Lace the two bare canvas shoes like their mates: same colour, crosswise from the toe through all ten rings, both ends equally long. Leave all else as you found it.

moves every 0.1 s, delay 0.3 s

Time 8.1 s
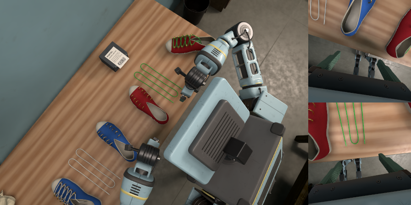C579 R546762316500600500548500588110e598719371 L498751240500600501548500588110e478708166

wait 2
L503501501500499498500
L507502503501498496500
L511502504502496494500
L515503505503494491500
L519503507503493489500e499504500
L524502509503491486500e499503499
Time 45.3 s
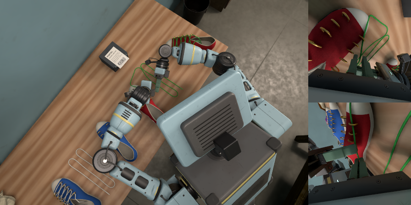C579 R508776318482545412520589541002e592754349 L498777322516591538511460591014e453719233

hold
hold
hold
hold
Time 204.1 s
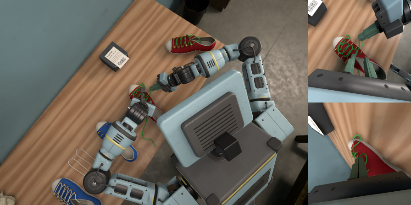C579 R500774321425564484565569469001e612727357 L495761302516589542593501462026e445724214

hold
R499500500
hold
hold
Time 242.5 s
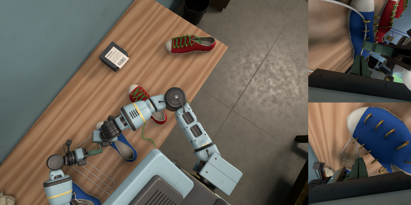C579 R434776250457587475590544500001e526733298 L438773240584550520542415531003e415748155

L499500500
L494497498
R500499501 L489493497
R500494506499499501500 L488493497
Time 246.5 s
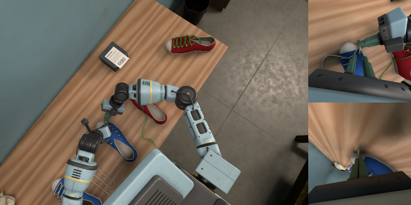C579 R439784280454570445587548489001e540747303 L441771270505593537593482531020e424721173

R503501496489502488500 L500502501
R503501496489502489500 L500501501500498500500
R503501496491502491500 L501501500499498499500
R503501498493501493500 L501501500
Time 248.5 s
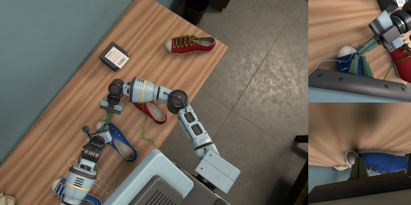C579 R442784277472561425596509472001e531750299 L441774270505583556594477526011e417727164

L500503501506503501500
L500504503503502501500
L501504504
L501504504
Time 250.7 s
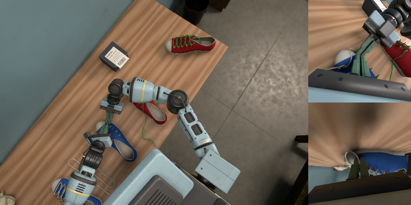C579 R442784277473560425596508472006e531750299 L441778272510567574597476508003e414734157

R499477486510502500500 L498490488
R498478481511503499500 L498487487500499500500
R497482482509502499500 L496485487500496500500
R497490486506501499500 L496486490500495500500
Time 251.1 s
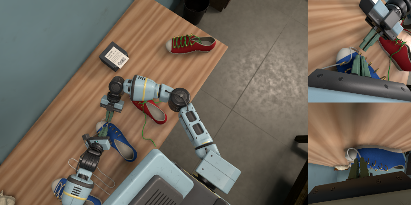C579 R443778278472564428595510472010e533745300 L441776268515567572597476502003e412733154

R498499491 L497490493500496500500
R498503495 L499495496
R499502498 L499498499500499500500e500494499
Le500497500
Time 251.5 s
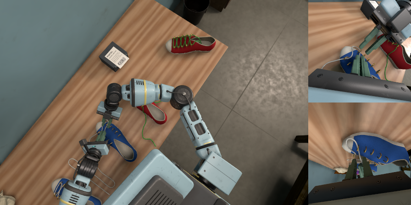C579 R442771271471573439595513470018e534739302 L440769263512567573597476506003e411730148

hold
hold
hold
R498503497500503500496
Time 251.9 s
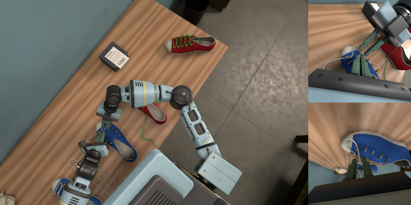C579 R442772270471574439595513470018e534739302 L439768262510567573597476508003e410728147

R497506495500505501500
R498507495500505501500
R498506496499504500500
hold
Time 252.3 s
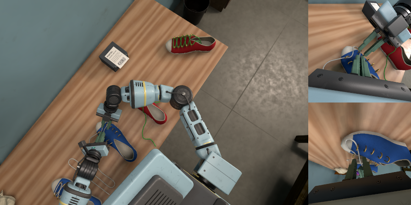C579 R442772269470574439594513470018e534740302 L439768262510567573597476508003e410728147

R499501499
R500500499500500500486
hold
hold
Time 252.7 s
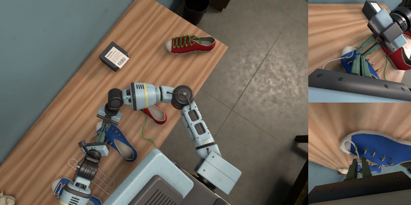C579 R441775267466573441592513463014e535741302 L439768262510567573597476508003e410728147

hold
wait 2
L500500500500500500510
L500500500500500500507
hold
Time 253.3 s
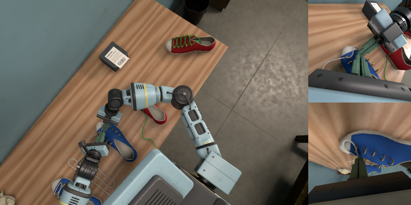C579 R441775267466573441592513463001e535741302 L439768262510567573597476508003e410728147

hold
L500499499
L500497497
L499494493
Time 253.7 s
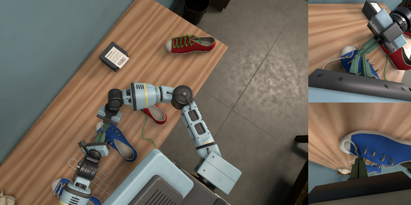C579 R441775267466573441592513463001e535741302 L439768262510567573597476508009e410728147

L499491490
R499500500501499501500 L497493489499502498517
R498500501503498501500 L496498491497504496500
R497499501506495503500 L495503494496506494500
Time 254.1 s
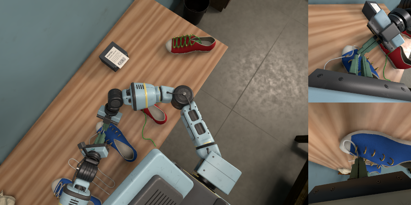C579 R441775267466573441592513463001e535741302 L439767260510567573597476508009e410728146

R495499501510491505500e494490498 L494506496496507493500
R494499501512490505500e492489497 L494506496496507493500
R494499501512489506500 L494506496496507493500
R494499501512488506500 L495507496496507493500
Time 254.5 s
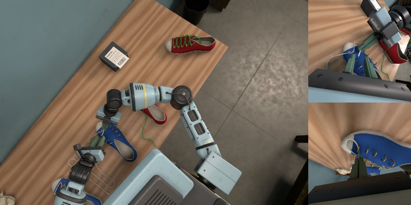C579 R440774267467576444593519470001e534740302 L437766256520569569595470503026e409728142

R494499501513489506500 L495506496496507493500
R494499501513489506500 L495505496496507492500
R494499501512489506500 L495507495496507492500
R493498501512489506500 L495507496496507493500
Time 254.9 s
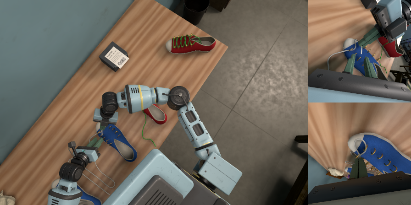C579 R437774268469582453595531491001e530737300 L435769254535570562591459495026e409733143

R494498501513489506500 L495506496496507493500
R494498501513488506500 L495506496495507493500
R494499501512488506500 L495506496496506494500
R493499501512489507500 L495506497496505494500
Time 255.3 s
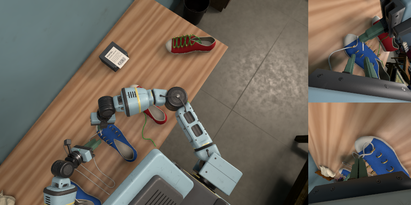C579 R434773269468588464591539514001e527734299 L433771252550569553585448488026e410739145

R494499501512489507500 L496506497496505495500e504501511
R495499501511490505500 L500506499498504496500
R495500501510492504500 L504507502499502498500
R496503500507494503500 L505508504
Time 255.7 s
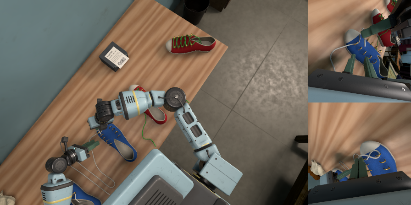C579 R431773269465590475582543538001e525732298 L430774251561566543578439484026e412742150

R499508500e500500500 L504505503
R500509500 L503503502
R500504500500500501500
hold
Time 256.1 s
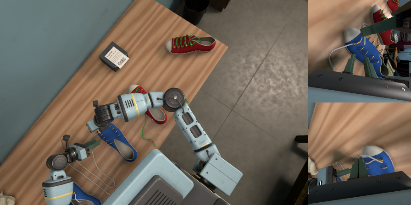C579 R429773270462591482575541551001e524731297 L431776251564565540576437483026e413743153

hold
hold
R501501499500503500500 L500500500500500500494
R502502498501505500500
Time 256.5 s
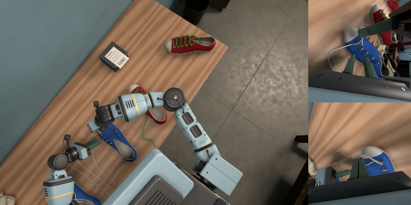C579 R429775269462591482574542552001e524731297 L432777252564566540576437483026e413743154

R502503497502506501500 L501501500
R503504495502506501500 L501501501
R504504495501504500500 L502502501499499500500
R504503495501503499500 L502502501
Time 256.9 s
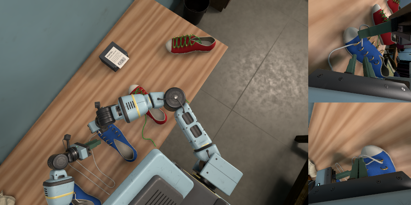C579 R430776269460591485577542549001e525731298 L432777252564566540576437483020e413743154

R503503496504506497500 L502502501
R503502496506510494500 L502502501
R504501496507512493500 L501502500
R504501497507513493500 L501502500500499500500
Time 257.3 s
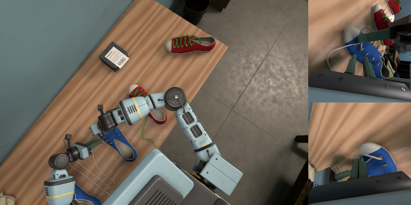C579 R432778267460591490580540544001e525731298 L433778252563566541576437484020e413743154

R503501498506511493500e486488490 L501501501
R502500498505509495500
R502500498504506496500 L501500501
R502501499502504498500
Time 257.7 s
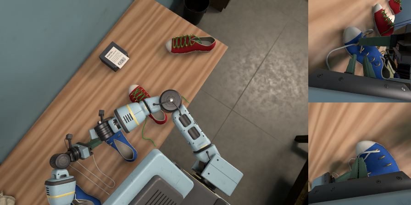C579 R433778266469595507591527532001e520727295 L434779252563566541576437484020e413744154

R501500500501502499500
R500500500
hold
hold
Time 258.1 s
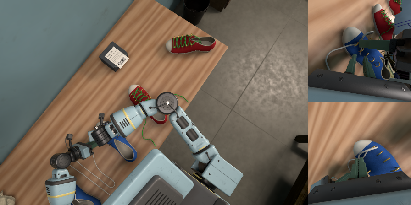C579 R434778265474596514594522525001e516724292 L434779253563566541576437484020e413744154

hold
L502503501499498500489
L504505502499496500500
L505505503499497500500
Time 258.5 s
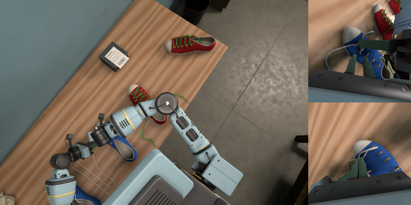C579 R434778265475596514595521525001e516724291 L434779253563566541576437485020e413744154

L504505504499498500500
L504505503
L503504502
L502501501
